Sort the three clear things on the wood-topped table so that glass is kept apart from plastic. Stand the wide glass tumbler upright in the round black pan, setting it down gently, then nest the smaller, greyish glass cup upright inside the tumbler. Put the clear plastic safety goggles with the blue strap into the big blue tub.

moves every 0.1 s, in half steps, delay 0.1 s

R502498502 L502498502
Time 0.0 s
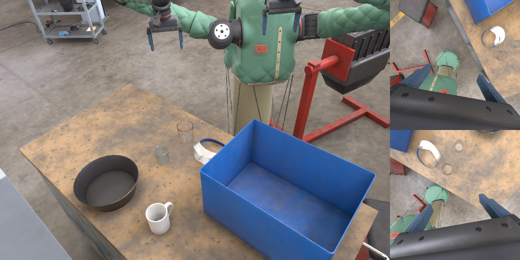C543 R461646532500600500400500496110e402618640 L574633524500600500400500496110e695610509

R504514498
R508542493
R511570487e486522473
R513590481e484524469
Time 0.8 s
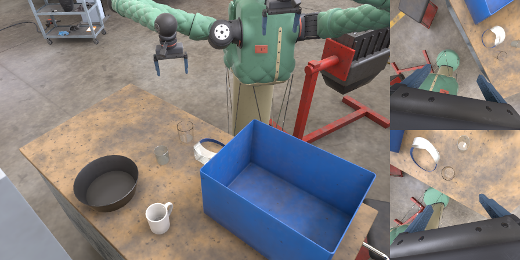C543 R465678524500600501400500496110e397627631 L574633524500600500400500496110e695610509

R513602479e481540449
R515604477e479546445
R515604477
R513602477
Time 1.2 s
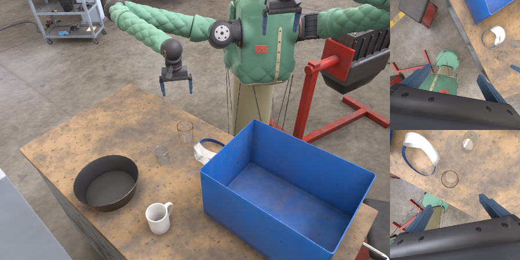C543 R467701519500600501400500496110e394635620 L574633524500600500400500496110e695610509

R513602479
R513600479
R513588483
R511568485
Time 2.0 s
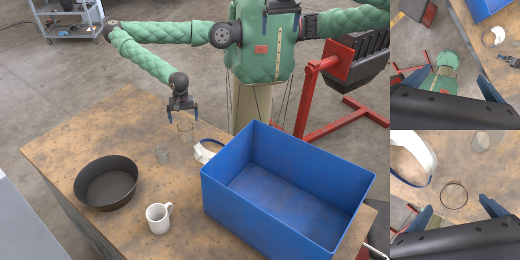C543 R471730512500600500400500496110e390654607 L574633524500600500400500496110e695610509

hold
hold
R502496502
R502494504
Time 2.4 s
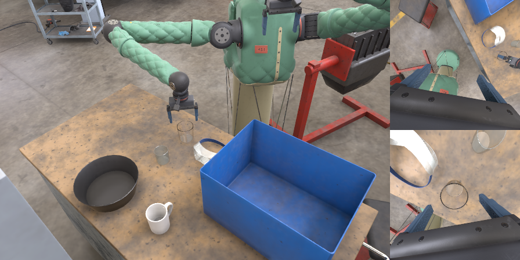C543 R471729512500600500400500496110e390654607 L574633524500600500400500496110e695610509

hold
hold
hold
R502496502
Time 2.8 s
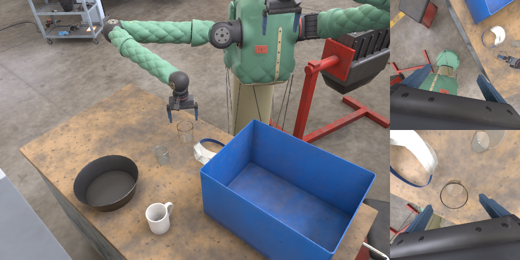C543 R471729513500600500400500496110e390653608 L574633524500600500400500496110e695610509

R502502502
R504528502
R506554502
R506568502
R502566502
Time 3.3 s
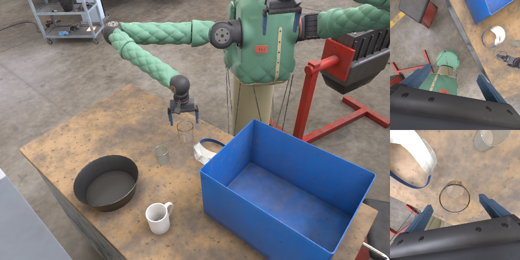C543 R471738513500600501400500496110e390658605 L574633524500600500400500496110e695610509

R502554502
R502540502
R502518502
hold
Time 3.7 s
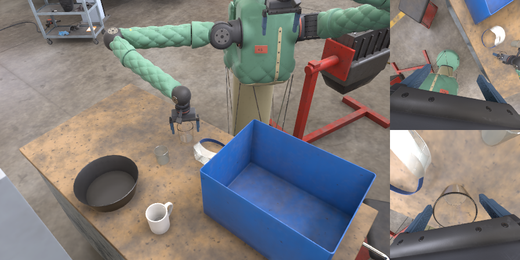C543 R471749513500600501400500496110e390663603 L574633524500600500400500496110e695610509

hold
hold
R502498502500500500464
hold
hold
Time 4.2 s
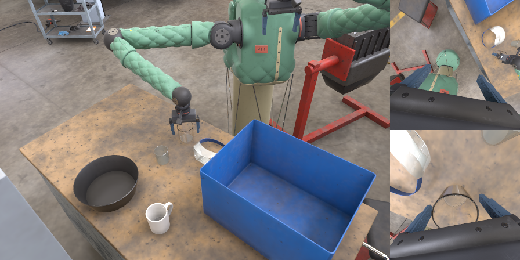C543 R471749513500600501400500496106e390663603 L574633524500600500400500496110e695610509

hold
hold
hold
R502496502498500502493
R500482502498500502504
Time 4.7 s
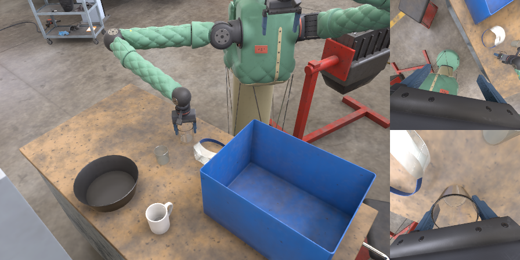C543 R471749513500600500400500496079e390663603 L574633524500600500400500496110e695610509

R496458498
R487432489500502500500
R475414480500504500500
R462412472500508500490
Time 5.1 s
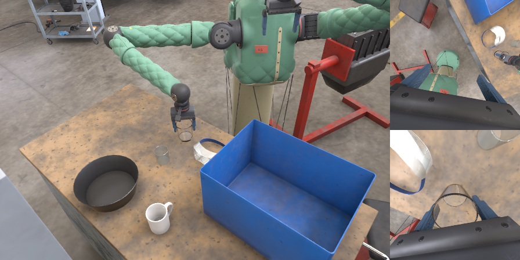C543 R469739511500600500400500497081e390657606 L574633524500600500400500496110e695610509

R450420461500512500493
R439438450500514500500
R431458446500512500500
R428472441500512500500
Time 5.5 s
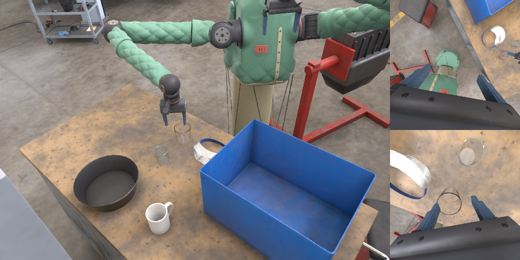C543 R458724501500600500400500506073e390655606 L574633524500600500400500496110e695610509

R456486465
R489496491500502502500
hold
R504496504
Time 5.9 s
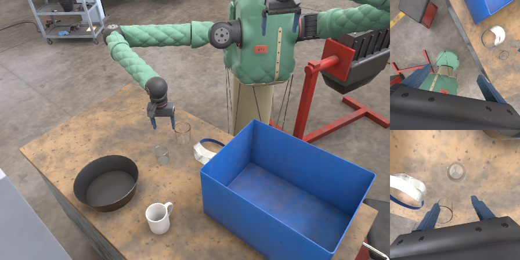C543 R450722494500600500400500510075e390659605 L574633524500600500400500496110e695610509

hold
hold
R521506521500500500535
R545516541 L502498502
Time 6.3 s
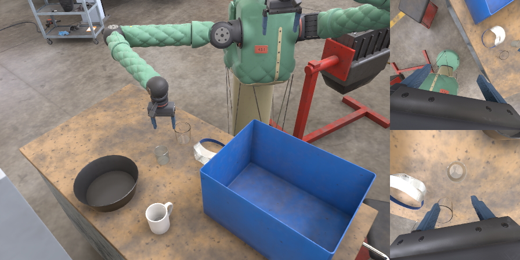C543 R450722494500600500400500510075e390658605 L574633524500600500400500496110e695610509

R563522556
R570522561
R563520554
R545516541
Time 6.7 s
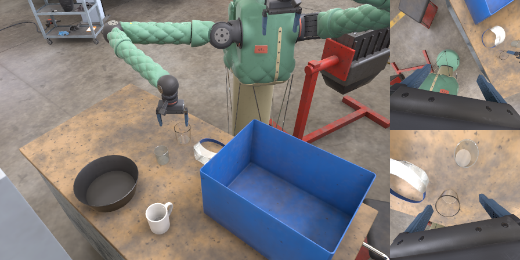C543 R463728506499600500400499510110e390653607 L574633524500600500400500496110e695610509

R525510524
R507502508
hold
hold
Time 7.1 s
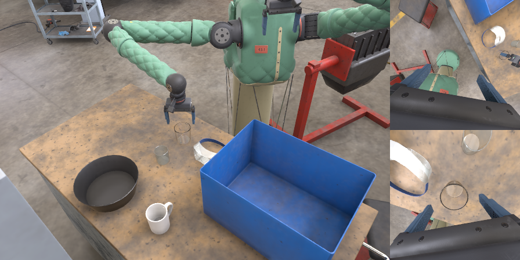C543 R467730510500600500400500510110e390653607 L574633524500600500400500496110e695610509

hold
hold
R504496504
R504496504
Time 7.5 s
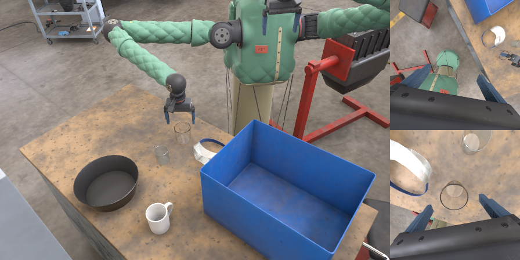C543 R467730510500600500400500510110e390653607 L574633524500600500400500496110e695610509

hold
R502496502
hold
hold
R504526502
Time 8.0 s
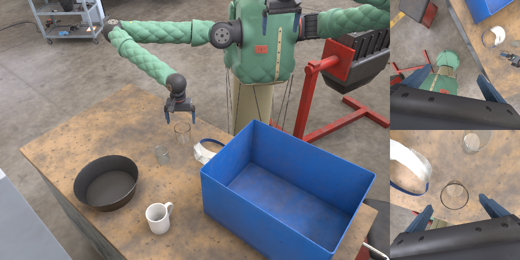C543 R468730510500600500400500510110e390653607 L574633524500600500400500496110e695610509

R504554502
R504568502
R502564502
R502556502
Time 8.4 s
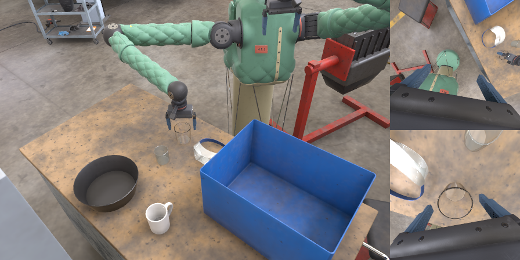C543 R468744510500600501400500510110e390659604 L574633524500600500400500496110e695610509

R500538502
R502520504
hold
hold
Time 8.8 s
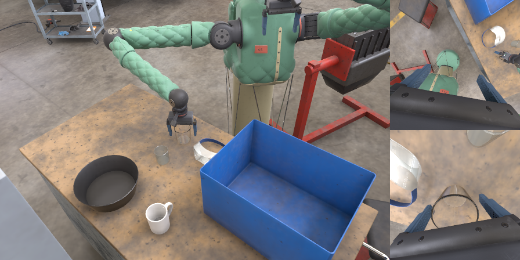C543 R468749510500600500400500510110e390662603 L574633524500600500400500496110e695610509

hold
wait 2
R500498502
hold
hold
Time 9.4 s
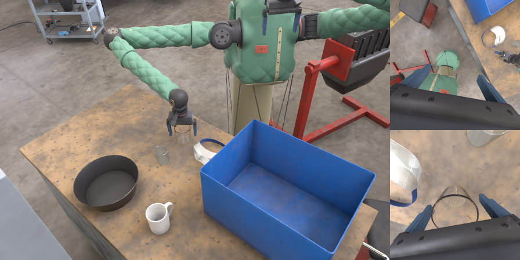C543 R468749510500600500400500510110e390662604 L574633524500600500400500496110e695610509

R502496502
hold
hold
R502496502500500500464
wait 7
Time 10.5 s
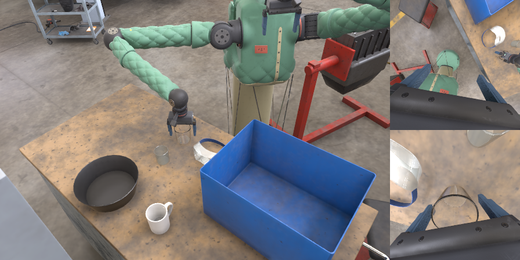C543 R468749510500600500400500510084e390662604 L574633524500600500400500496110e695610509

hold
hold
R500484500500500500492
R496462498
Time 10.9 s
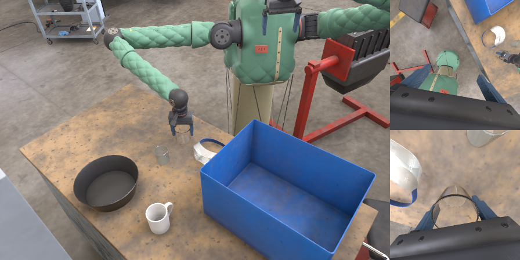C543 R468748510500600501400500510079e390662604 L574633524500600500400500496110e695610509

R487436489
R475410480500504500500
R460402467500508500500
R447412457500508500500
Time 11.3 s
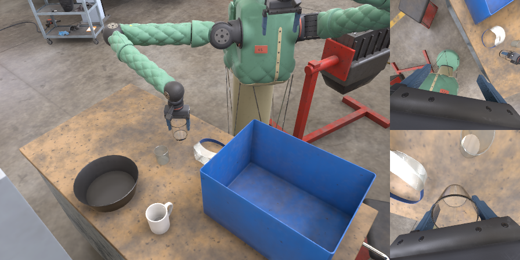C543 R462732505500600501401500513079e390655606 L574633524500600500400500496110e695610509

R435430448498510502500
R426448441498510502500
R420460435500510500500
R418470433500510500500
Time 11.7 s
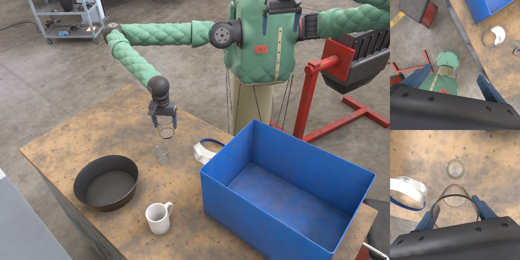C543 R447720491501600500402500520079e390660604 L574633524500600500400500496110e695610509

R418476433500510502500
R416480431500510502500
R416486431498510502500
R418488433498508502500
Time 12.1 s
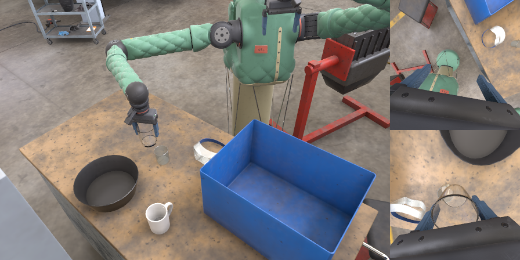C543 R428717475501600500404501527079e390680595 L574633524500600500400500496110e695610509

R416488433500508502500
R418490431500510502500
R418494431500510502500
R418498431498510502500
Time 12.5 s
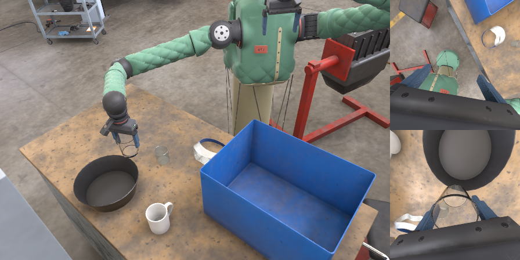C543 R410715459501600501406501534079e396696580 L574633524500600500400500496110e695610509

R420508433498510504500e527524420
R418518433500510504500e527510420
R430522441500510502500e527506428
R449526457498510502500e522504445
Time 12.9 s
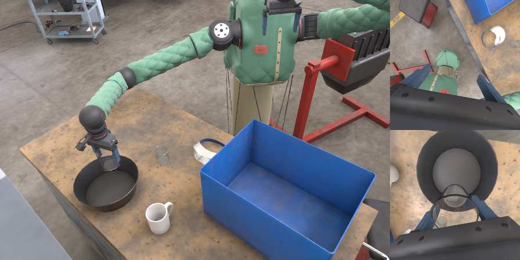C543 R393720444501600501409501540079e400698566 L574633524500600500400500496110e695610509

R469520476e514502465
R489508491498504502500e510502477
Re509508481
hold
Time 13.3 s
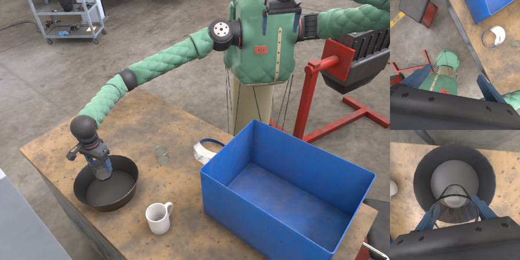C543 R389723441500600500410500544079e401697564 L574633524500600500400500496110e695610510

hold
R502524500
R502554500
R502568502
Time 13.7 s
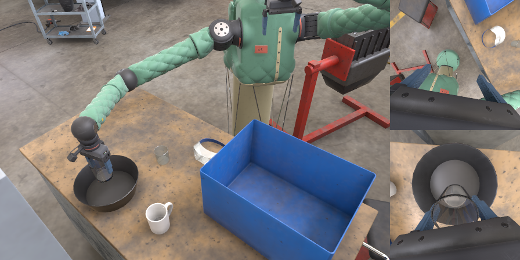C543 R389729440500600500410500544079e401699565 L574633524500600500400500496110e695610509

R502566504
R502558504
R502546504
R504534504
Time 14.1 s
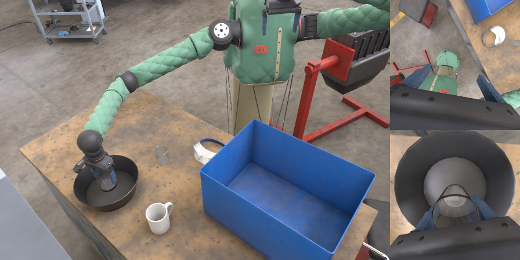C543 R389743441500600500410500544079e401702567 L574633524500600500400500496110e695610509

R504522504
R502514502
R502508502
R502502502
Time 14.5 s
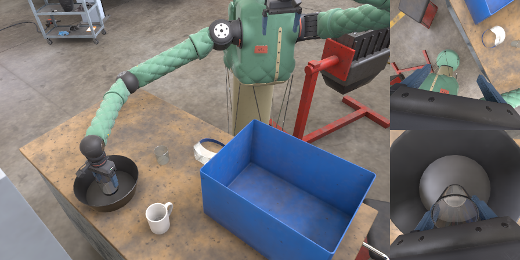C543 R389748441500600500410500544079e401703567 L574633524500600500400500496110e695610509

R502500504500500500526
hold
hold
R502498502
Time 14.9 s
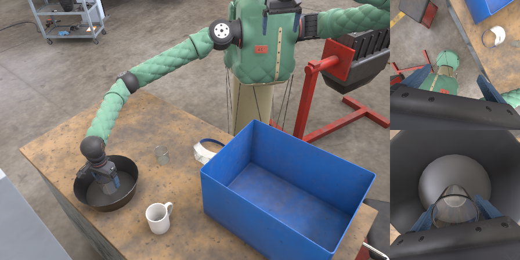C543 R389749441500600500410500544105e401703567 L574633524500600500400500496110e695610509

hold
hold
hold
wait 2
R502494504
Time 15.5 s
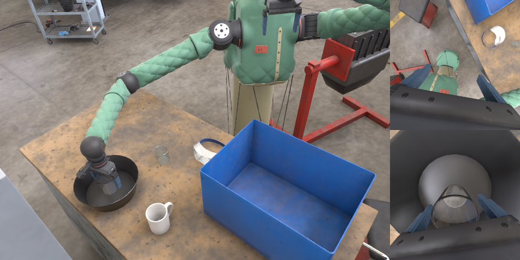C543 R389749441500600500410500544105e401703567 L574633524500600500400500496110e695610509

hold
hold
hold
R502466502
R504436504
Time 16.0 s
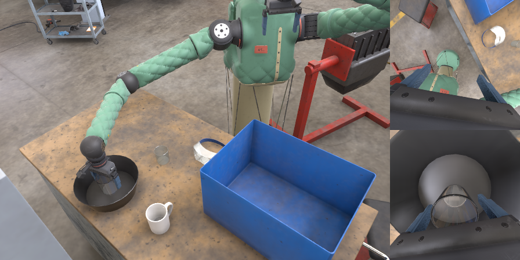C543 R389746441500600500410500544105e401703567 L574633524500600500400500496110e695610509

R511416509
R525414518500500500460
R552440535500500500460
R577472553500500500460
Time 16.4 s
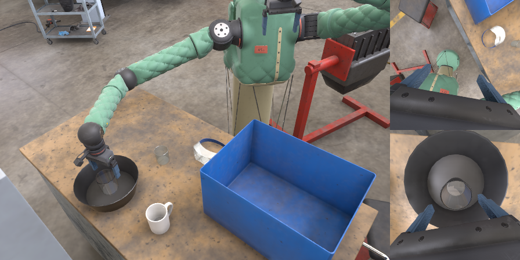C543 R395731445500600500410500544094e399697570 L574633524500600500400500496110e695610509

R588494562500500500460
R590500564500500500460
R590502562500500498460
R592504562500500498460
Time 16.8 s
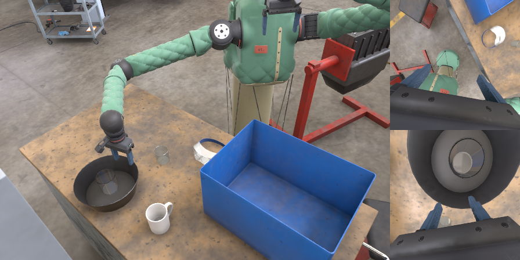C543 R413731458499600500410499544041e394690583 L574633524500600500400500496110e695610509

R590504560500500498479
R590504562
R592506562
R588504560
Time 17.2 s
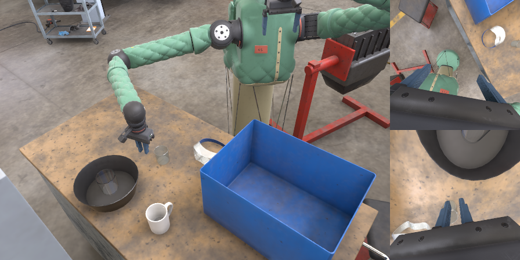C543 R432732471499600499410500544020e391683591 L574633524500600500400500496110e695610509

R573504551
R554502537
R531500522
hold
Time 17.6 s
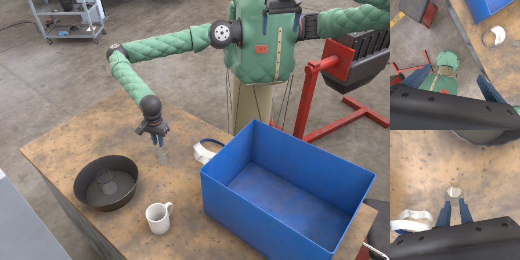C543 R444733479500600500410500544020e390679595 L574633524500600500400500496110e695610509

hold
hold
R508512504
R512526507
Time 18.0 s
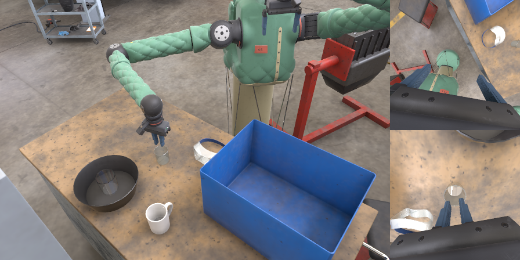C543 R444735480500600500410500544020e391679595 L574633524500600500400500496110e695610509

R512532507
R508534506
R506536504
R502532502
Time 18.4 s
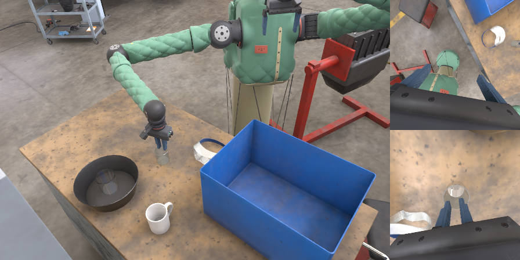C543 R446743480500600500410500543020e391681594 L574633524500600500400500496110e695610509

R502518502
hold
hold
R498514502
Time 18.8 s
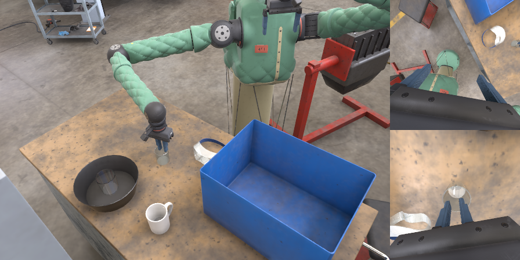C543 R446744480501600499410501543020e391681594 L574633524500600500400500496110e694610509

R498514502502500502521
R500516504
R500518504
R502512504500500504500
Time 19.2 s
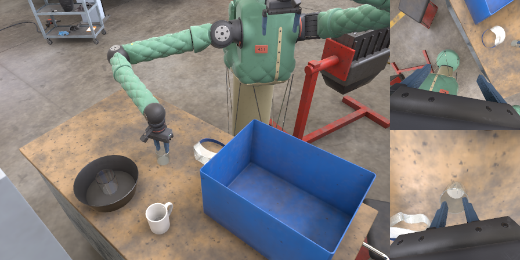C543 R446745480502600500410501543036e391681594 L574633524500600500400500496110e694610509

hold
R502510502
R502506502
R498490502
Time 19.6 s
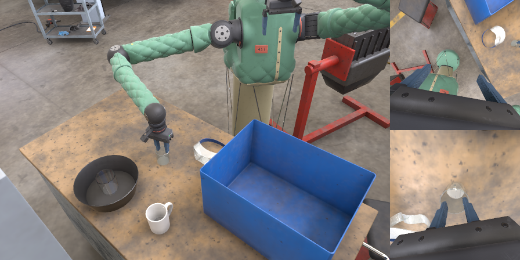C543 R446745480501600500410501543036e391681594 L574633524500600500400500496110e694610509

R494466498
R483432491
R471412484
R461412478
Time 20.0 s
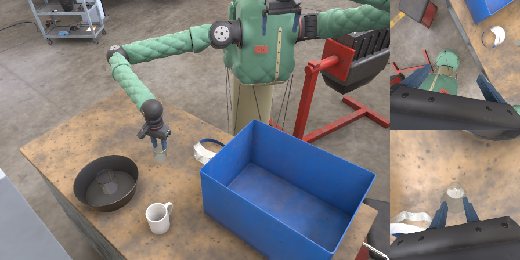C543 R441733477500600500410500543036e391680594 L574633524500600500400500496110e695610509

R454422471
R442436462
R433450456
R427462453
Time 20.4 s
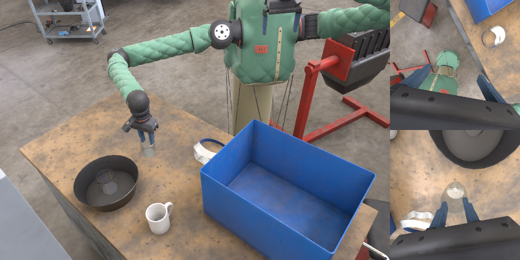C543 R429719469500600500410500543036e392684588 L574633524500600500400500496110e695610509

R425470453
R423478451
R423484451
R423488451
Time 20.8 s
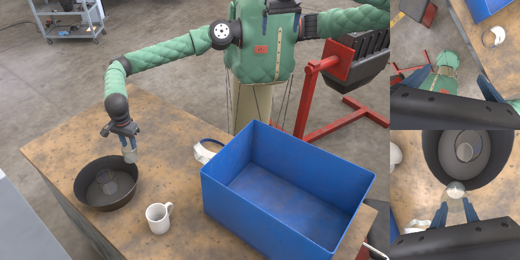C543 R412715457501600500410501543036e395690579 L574633524500600500400500496110e695610509

R421492449
R419498449e522514433
R423504449e522506435
R436508460e522510441
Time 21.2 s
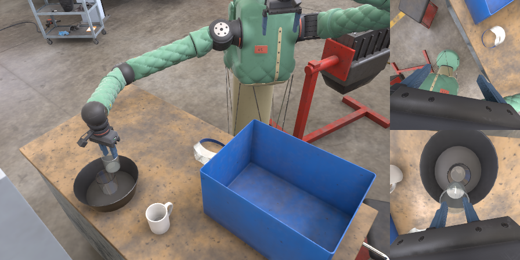C543 R395715446501600501410501543036e399692568 L574633524500600500400500496110e695610509

R454516471
R477510487
hold
hold
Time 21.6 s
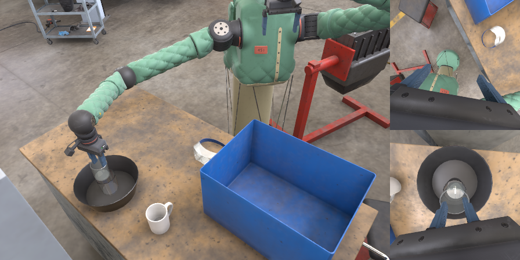C543 R389718441500600500410500543036e400693564 L574633524500600500400500496110e695610509

R502496502
hold
hold
hold
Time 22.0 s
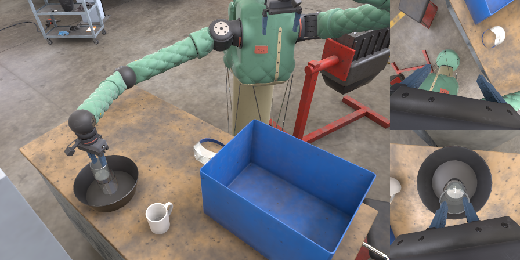C543 R389718441500600500410500543036e401693564 L574633524500600500400500496110e695610509

hold
hold
R505498508501500492500
R507500510503500486500e507502484
R505502508503500490500e505494484
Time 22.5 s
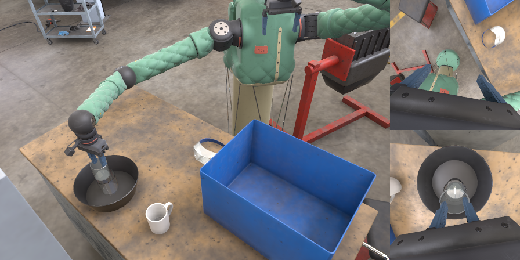C543 R389718442504600501410503543036e400693564 L574633524500600500400500496110e695610509

R504504504e505498486
R504512502e507508486
R502520502e507512486
R502530502
